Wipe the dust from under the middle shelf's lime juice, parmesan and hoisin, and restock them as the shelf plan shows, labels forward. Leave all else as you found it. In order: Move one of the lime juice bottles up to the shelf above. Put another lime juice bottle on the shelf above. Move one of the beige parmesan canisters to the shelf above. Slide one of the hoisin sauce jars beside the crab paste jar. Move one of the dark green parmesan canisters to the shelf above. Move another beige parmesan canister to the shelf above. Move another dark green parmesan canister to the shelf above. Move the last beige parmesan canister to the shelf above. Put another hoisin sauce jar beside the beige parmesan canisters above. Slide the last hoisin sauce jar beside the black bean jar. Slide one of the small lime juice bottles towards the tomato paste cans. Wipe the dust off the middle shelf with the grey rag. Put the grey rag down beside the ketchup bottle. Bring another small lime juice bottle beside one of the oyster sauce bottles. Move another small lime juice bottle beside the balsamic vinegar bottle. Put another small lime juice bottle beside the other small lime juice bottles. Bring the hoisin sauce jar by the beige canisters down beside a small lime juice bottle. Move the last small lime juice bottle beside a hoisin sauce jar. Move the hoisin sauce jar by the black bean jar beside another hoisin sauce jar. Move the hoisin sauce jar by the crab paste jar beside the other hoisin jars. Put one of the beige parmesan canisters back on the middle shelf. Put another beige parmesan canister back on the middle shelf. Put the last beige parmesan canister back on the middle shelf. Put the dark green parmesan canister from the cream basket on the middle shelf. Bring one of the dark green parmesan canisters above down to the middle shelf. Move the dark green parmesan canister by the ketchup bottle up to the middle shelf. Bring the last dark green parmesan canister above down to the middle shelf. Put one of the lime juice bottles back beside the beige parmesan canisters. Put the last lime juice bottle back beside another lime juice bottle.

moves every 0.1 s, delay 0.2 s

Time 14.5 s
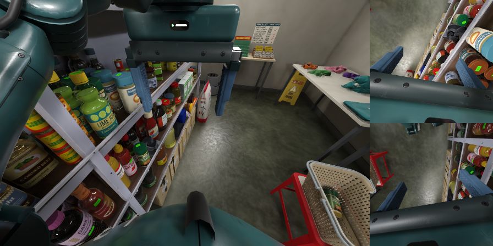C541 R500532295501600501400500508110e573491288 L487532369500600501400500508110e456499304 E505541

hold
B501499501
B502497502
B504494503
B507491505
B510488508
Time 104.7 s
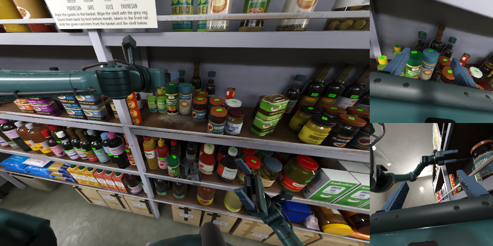C535 R542588306437426523534500594100e590614221 L481532375540512591592500460084e391521295 E510535

L495526537501506499500
L499522531501505499500
L502516523501504500500
L502508512500503500500
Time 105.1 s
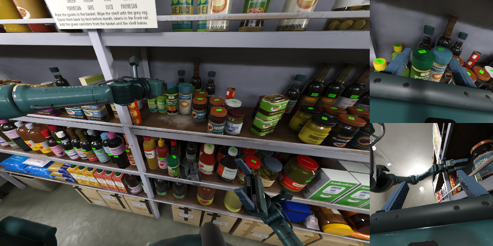C535 R542588306437426523534500594100e590614221 L479544391547510587588500452081e393530299 E510535

hold
hold
hold
hold
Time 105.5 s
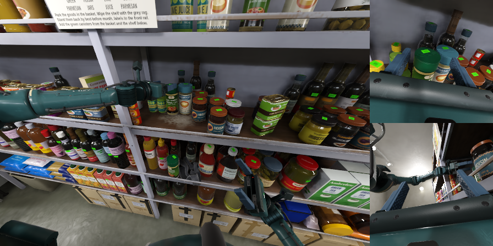C535 R542588306437426523534500594100e590614221 L479546394550510586587500450081e394531301 E510535

L501504506500501500500
L503508511500503500500
L505510514500505500500
L507510515501505500500
L506509513501505500500
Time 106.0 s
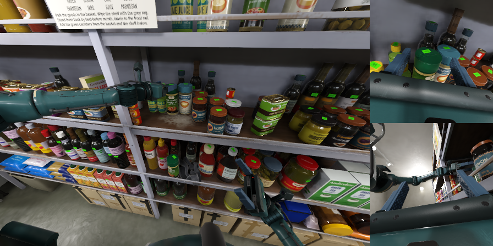C535 R542588306437426523534500594100e590614221 L480548397552511584585500447081e396533303 E510535

L506508510500504500500
hold
L501500501
hold
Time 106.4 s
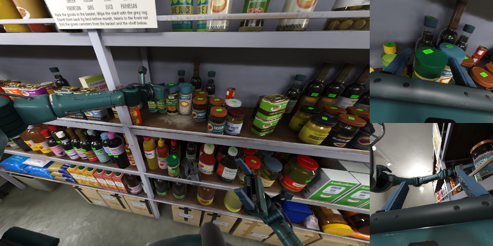C535 R542588306437426523534500594100e590614221 L483552402558510581581500442081e398537306 E510535

L500500500500500500460
L500500500500500500460
L500500500500500500460
L500500500500500500460
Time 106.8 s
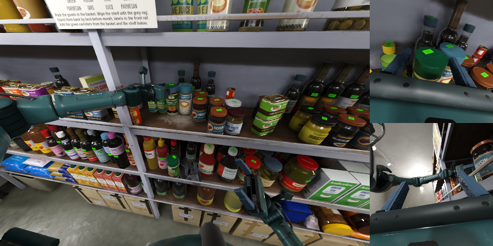C535 R542588306437426523534500594100e590614221 L483552402558510581581500442074e398537306 E510535

L500500500500500500490
L500500500500500500490
L500497500500500500490
L500491499
L500484498
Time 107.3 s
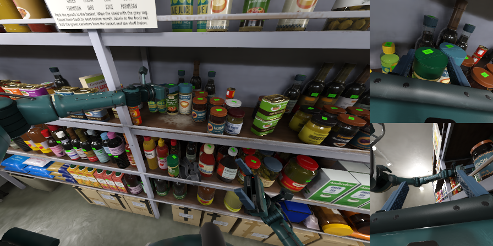C535 R542588306437426523534500594100e589614221 L483552402558510581581500442065e398537306 E510535

L500479498
L500478499
L500480500
L500486500
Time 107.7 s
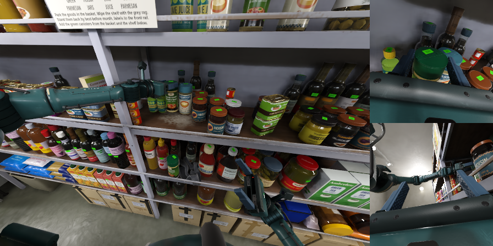C535 R542588306437426523534500594100e590614221 L483545402558510581581500442065e399530305 E510535

hold
hold
hold
L500499500
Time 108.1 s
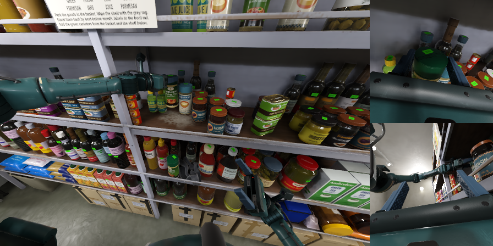C535 R542588306437426523534500594100e590614221 L483541402558510581581500442065e399527304 E510535

Le498506500
Le497513501
Le497515501
Le497516501
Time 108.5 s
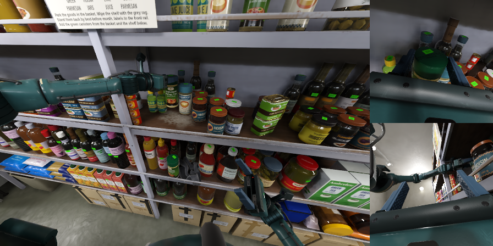C535 R542588306437426523534500594100e589614221 L483541402558511581581500442065e399529304 E510535

L500498500e498515501
Le498518501
L500499500501500499500e499518501
Le500515501
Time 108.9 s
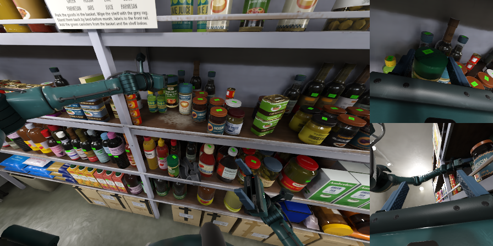C535 R542588306437426523534500594100e589614221 L483541402558511581581500442065e398536305 E510535

Le500512501
L500498499
hold
hold
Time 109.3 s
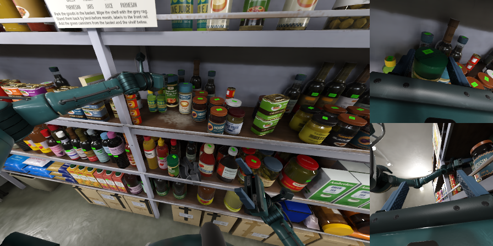C535 R542588306437426523534500594100e590614221 L483541402558510581581500442065e398541305 E510535

hold
L500498492500501500500
L499496483
L498494473500502500500
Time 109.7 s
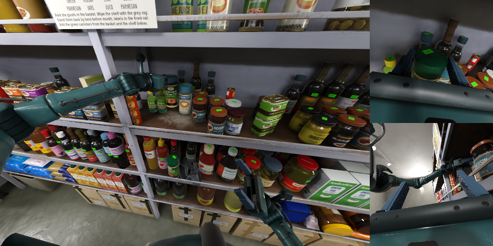C535 R542588306437426523534500594100e589614221 L483541401558510581581500441065e397541304 E510535

L499494466500503500500
L501492459500505500500
L504490453501507500500
L507489452501508500500
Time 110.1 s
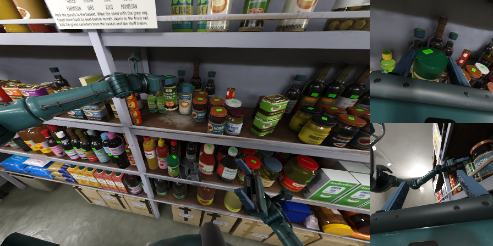C535 R542588306437426523534500594100e589614221 L483538386562511578578500438065e390540298 E510535

L510489452500510500500
L512488450500511500500
L513486447500512499500
L514486446500513500500
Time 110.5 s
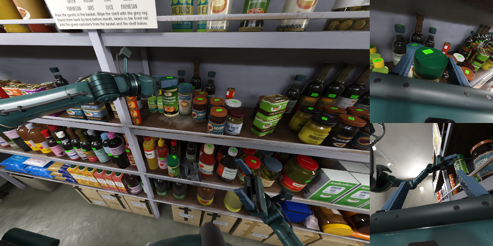C535 R542588306437426523534500594100e589614221 L486533365572510569569500428065e383537290 E510535

L514486446501513500500
L514485446501514500500
L513485446500514500500
L511486450500514499500
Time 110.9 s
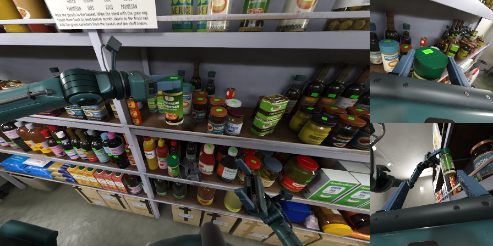C535 R542588306437426523534500594100e589614221 L492527341584510554554500416065e378534282 E510535

L509489457501513499500
L506492468501510500500
L503494479500507500500
L502497490500504499500
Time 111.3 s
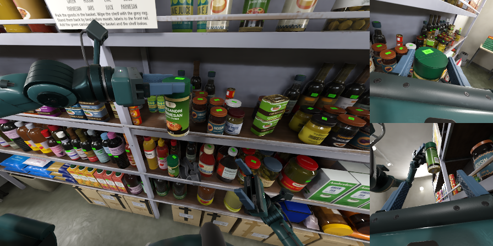C535 R542588306437426523534500594100e589614221 L496523322592510538538500407065e376533278 E510535

L501499497
hold
hold
hold
hold
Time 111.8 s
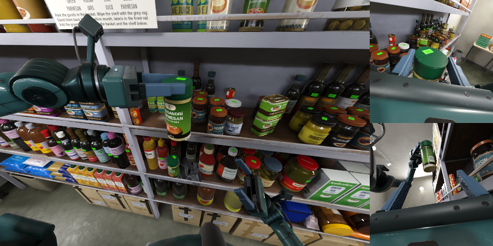C535 R542588306437426523534500594100e589614221 L497522319593510534534500406065e376533278 E510535

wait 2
L502492501
L504483501500499500500
L508473501
L510465502500498500500
L512458502500497500500
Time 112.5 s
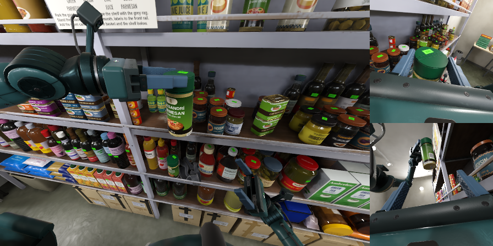C535 R542588306437426523534500594100e590614221 L499515320593510535535500406065e378530281 E510535

L513453503501497499500e518472513
L514451503501497499500e519470512
L514451503500497500500e521470511
L514451504500497500500e523470510
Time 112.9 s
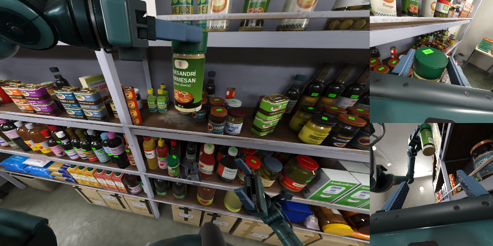C535 R542588306437426523534500594100e589614221 L504495321591510539539500408065e386518287 E510535

L515452504501497499500e524472508
L515452506501497499500e526472507
L515452508500497499500e528473506
L516454511500497499500e530474505
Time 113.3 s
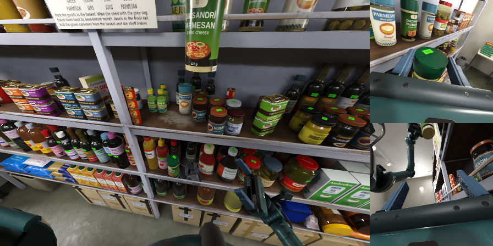C535 R542588306437426523534500594100e589614221 L511474324590511543543500410065e397505291 E510535

L517458513500497500500e531476504
L516466515501497500500e529481503
L514474517501497499500e525486503
L513481519500497499500e523490504
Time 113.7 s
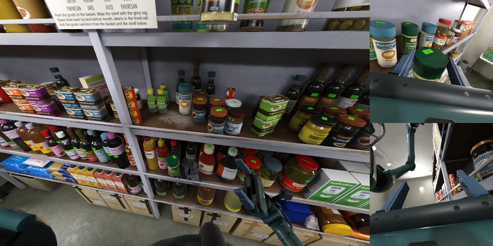C535 R542588306437426523534500594100e589614221 L519455330587511547548500412065e411494293 E510535

L514485522500497499500e524492505
L518490530501497499500e527494507
L521495536500496499500e530496509
L520502535500496499500e527499510
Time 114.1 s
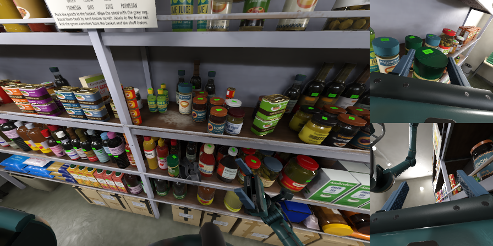C535 R542587306437426523534500594100e590614221 L525449340586511551551500414065e422490296 E510535

L518508530500496499500e521502509
L514512521501497500500e513503507
L511516514500498500500e506503505
L509519507500498500500
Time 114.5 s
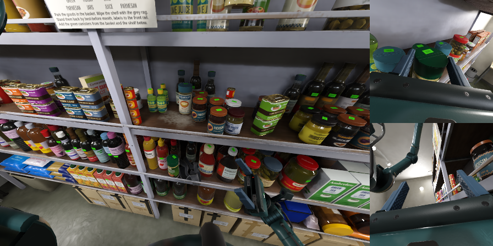C535 R542588306437426523534500594100e589614221 L533453353583510555555500417065e432491299 E510535

L508521503
L505517501500499500500
L501512500
L500506499
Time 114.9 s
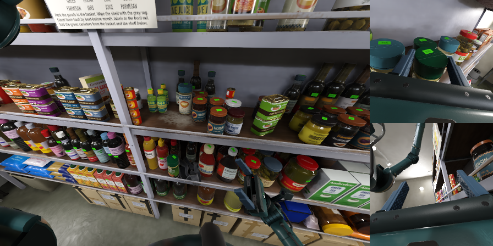C535 R542588306437426523534500594100e589614221 L537461355581511557557500418065e431492301 E510535

L500504500500500500513
L501503501499500501500
hold
hold
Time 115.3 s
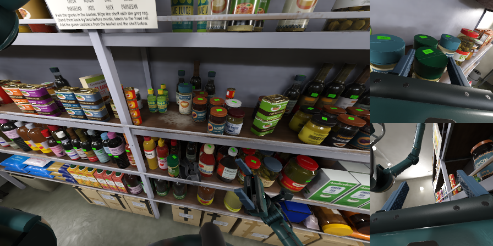C535 R542588306437426523534500594100e590614221 L537463356581510557558500418075e430493301 E510535

L500500499
hold
hold
L494503495500499500500
L488506490500498501500
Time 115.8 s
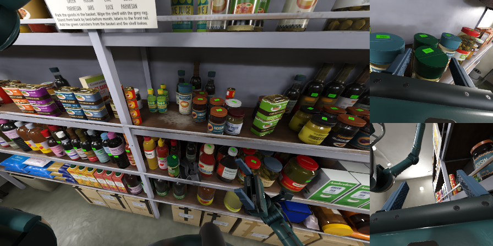C535 R542588306437426523534500594100e589614221 L537463355581510557558500418078e431493301 E510535

L482508487499496501500
L479512483499495501500e476495485
L476518477499494502500e471494481
L473523472498492503503
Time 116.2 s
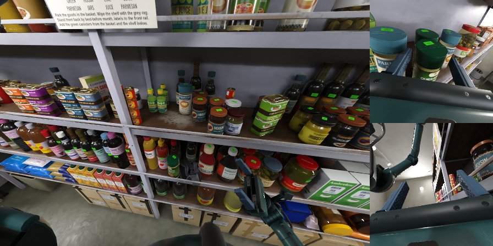C535 R542588306437426523534500594100e590614221 L531466351579511561561500421078e422491297 E510535

L473528470497490503500
L476532471497489502500
L480533478498490502500
L483533485498491502500
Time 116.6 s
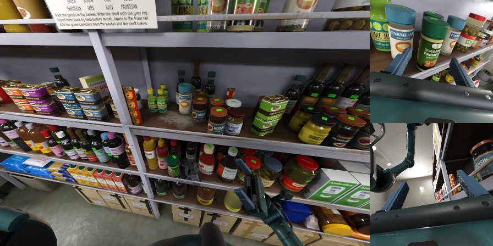C535 R542588306437426523534500594100e590614222 L520476338570515570571500430081e410490288 E510535

L486531492498492502500
L489529498498493502503e496501496
L491528503498494502500e498501499
L491528508499494501503e499504503
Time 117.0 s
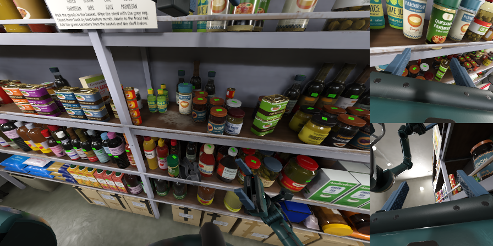C535 R542588306437426523534500594100e590614221 L512490332559518578580500440081e406491285 E510535

L491532516499494501500e500507508
L491537522498493501500
L492538526498493501500
L492537529499493501503
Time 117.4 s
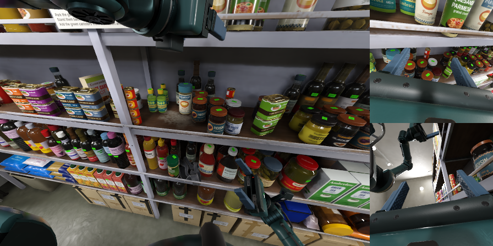C535 R542588306437426523534500594100e590614221 L508504337552521583585500447085e405494289 E510535

L493537532499493501500
L493537535498493501500
L493536536498494501500
L494535536498494501503e509514517
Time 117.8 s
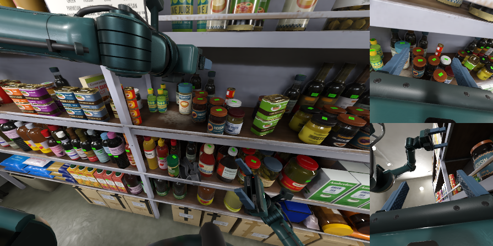C535 R542588306437426523534500594100e590614221 L505521351542523588590500457088e408500297 E510535

L494534537498493501500e511513516
L495532538497493501500e512514516
L495528537497494501500e512513514
L496523537497495501503e512511512
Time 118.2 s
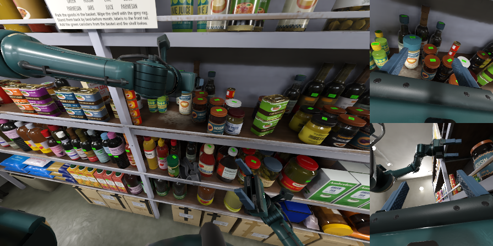C535 R542588306437426523534500594100e589614221 L502538369531528591594500467091e413507304 E510535

L497521539496495501500e515510512
L497520541495495501500e517509512
L498515535495495501500
L499510526496496500500
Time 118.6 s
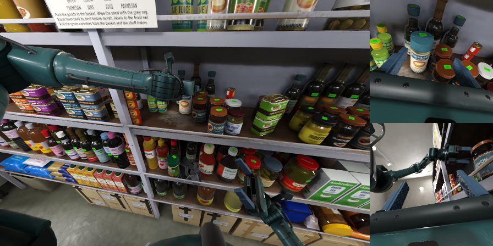C535 R542588306437426523534500594100e590614221 L500547385524533591597500474094e419512310 E510535

L500504513
L500500504500500500500
hold
hold
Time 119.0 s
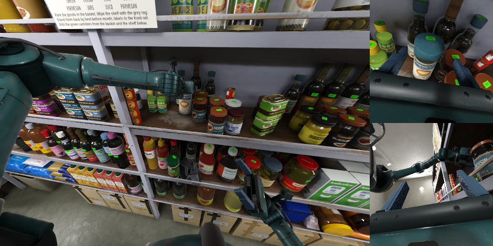C535 R542588306437426523534500594100e589614221 L500551394520537591598500478094e423513312 E510535

L501502507499499500500
L501505515498498501500
L502506521498498501500
L502506522497498500500
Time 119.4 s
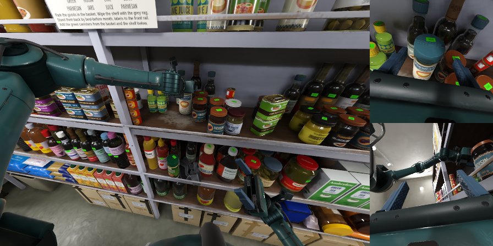C535 R542588306437426523534500594100e590614221 L500552397519538590598500480094e425514313 E510535

L501506520497498500500
L501504516498498501500
L501502508
hold
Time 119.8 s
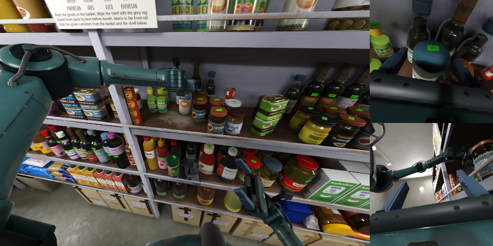C535 R542588306437426523534500594100e590614221 L501554406516542589598500483094e432516315 E510535

L500500500
L499500500500500499460
L500500500500500500460
L500500500500500500460
L500499500500500500460
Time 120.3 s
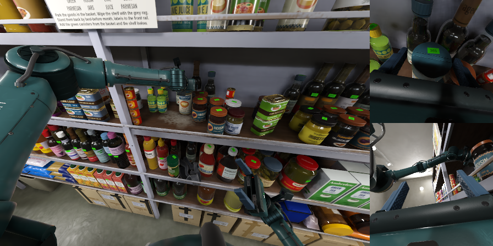C535 R542588306437426523534500594100e589614221 L501554407515542589599500483089e432516316 E510535

L500500500500500500460
L500500500500500500490
L500494500500500500490
L500484500500500500490
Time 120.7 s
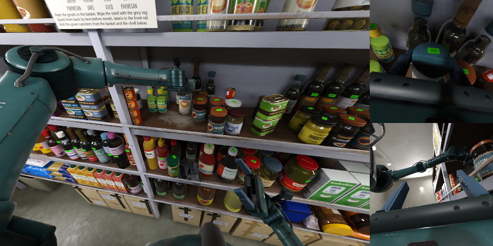C535 R542588306437426523534500594100e590614221 L501554407515542589599500483070e432516316 E510535

L500474500
L500471499e502485494
L500477499
hold
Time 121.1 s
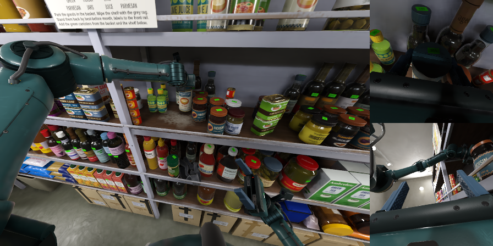C535 R542588306437426523534500594100e590614221 L501547407515543589599500483070e432512314 E510535

L500498500
hold
hold
hold
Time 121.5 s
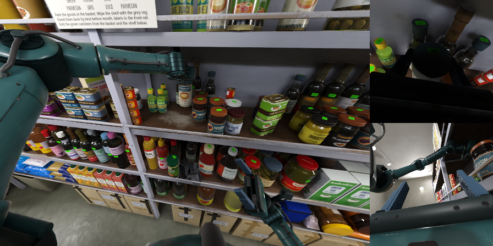C535 R542588306437426523534500594100e590614221 L501543407515543589599500483070e432511313 E510535

L499502492
L497506483
L495508473
L494508466
L494507465
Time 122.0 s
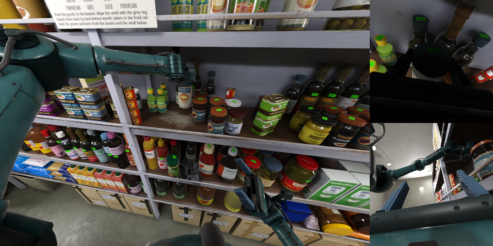C535 R542588306437426523534500594100e589614221 L500545402515542589599500483070e428510312 E510535

L495504466
L496501466
L496497465e490490491
L496492464e491487489
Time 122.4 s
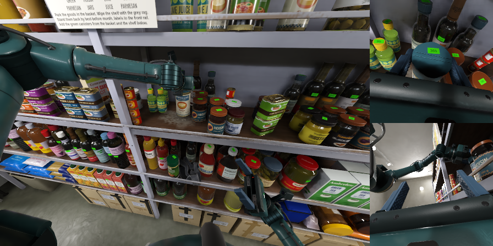C535 R542588306437426523534500594100e590614221 L498548386516542589599500483070e421508309 E510535

L497487461
L497479460
L498472461500500501500
L498467462
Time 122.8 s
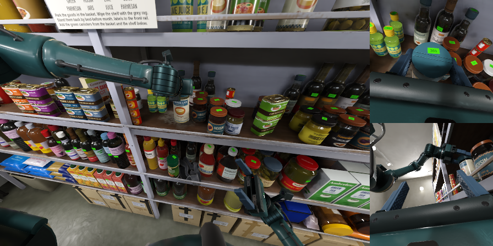C535 R542588306437426523534500594100e589614221 L496544370516542589598500483070e416503303 E510535

L499462463
L499458466
L499456469e497479477
L500455472e499480477
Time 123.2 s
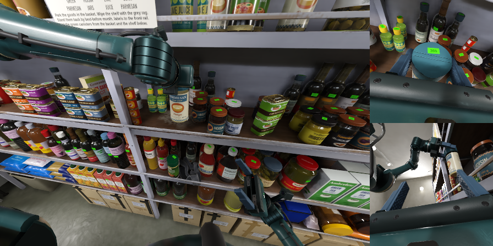C535 R542588306437426523534500594100e589614221 L495528353515542589599500483070e413495295 E510535

L501454474e500483480
L501455477501499500500e502485482
L501458481e503487485
L502464486e504489488
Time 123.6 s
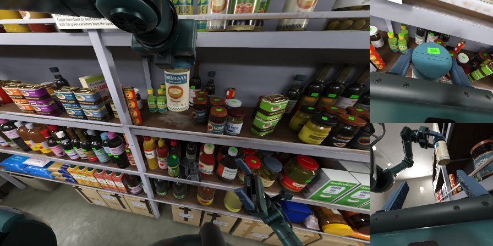C535 R542588306437426523534500594100e589614221 L495509341515543589599500483070e413487286 E510535

L502467490e504492491
L501464491e507496499
L502458491e510494499
L503452493500499500500
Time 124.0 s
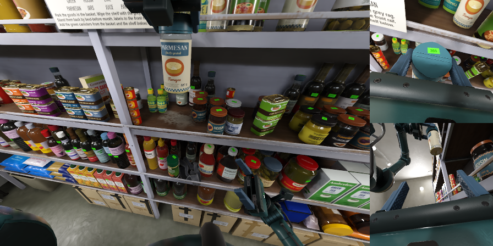C535 R542588306437426523534500594100e590614221 L496493335514542590599500484070e415483282 E510535

L505448495
L506449500501499499500
L506452506
L505460511501499500500e523490493
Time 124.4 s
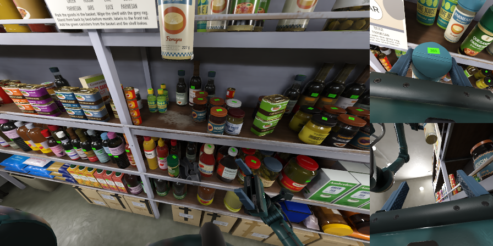C535 R542588306437426523534500594100e589614221 L497472332513543589599500485070e423478280 E510535

L505469514
L505477517502499499500
L506483521
L507489530501499500500
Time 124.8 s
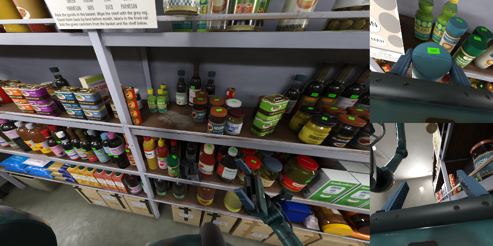C535 R542588306437426523534500594100e589614221 L499456337512543590599500486070e433475279 E510535

L508494537
L508502538
L506508535e513507512
L504511530e508507510
